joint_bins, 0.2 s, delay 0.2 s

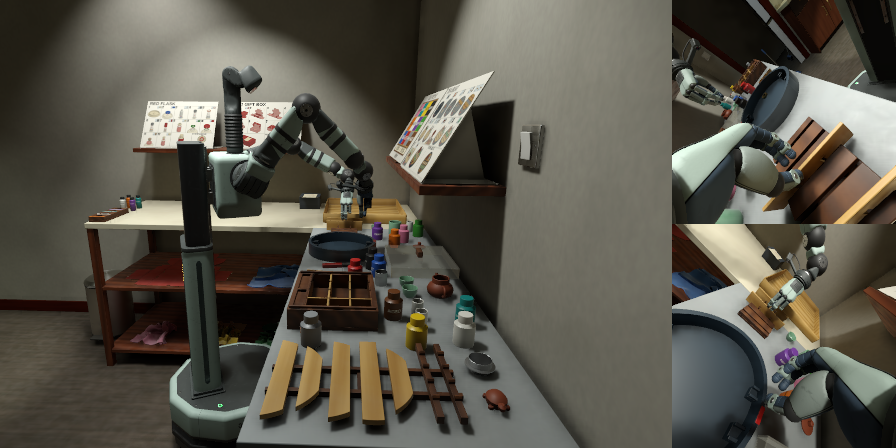R joints 151 17 -10 111 -29 -23 -59, 486 -212 953, -1 1 -100, 57 82 0, 14, tips 13 26 104, 20 52 105, 5 53 105, -9 34 56. L joints 113 13 26 67 -12 -62 -101, 541 85 870, 0 -1 -100, 40 92 0, 13, tips 13 -26 104, 20 -52 106, 5 -53 105, -8 -34 56. Torso joints 668. Base. Camera -161 -1525 1282, 37 90 -25, 93 -38 1

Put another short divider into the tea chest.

128 128 128 128 128 128 128 42 128 128 128 128 128 128 128 128 128 128 128 128 125 127 127 127 127 130 127 42 128 128 128 128 128 128 128 128 128 128 128 128 128 128 128 128
